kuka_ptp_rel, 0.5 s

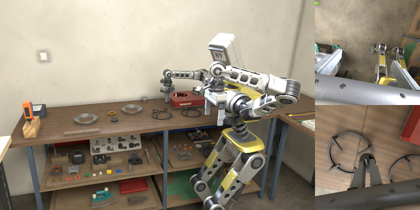R joints 94 109 -88 108 -90 96 60, 256 -537 111, 0 0 -100, -88 -47 0, 11. L joints 0 125 27 104 132 -103 27, 321 346 344, 0 0 -100, 0 -100 0, 110. Torso joints 363. Base. Camera 822 1283 789, -24 -90 -35, -97 26 1

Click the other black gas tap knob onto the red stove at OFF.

R: PTP_REL {A1 -2.41, A2 18.14, A3 4.98, A4 0.25, A5 1.60, A6 2.23, A7 -1.26}
R: GRIP(0.3)
L: PTP_REL {A1 0.02, A2 0.07, A3 0.04, A4 -0.09, A5 0.06, A6 -0.07, A7 -0.03}
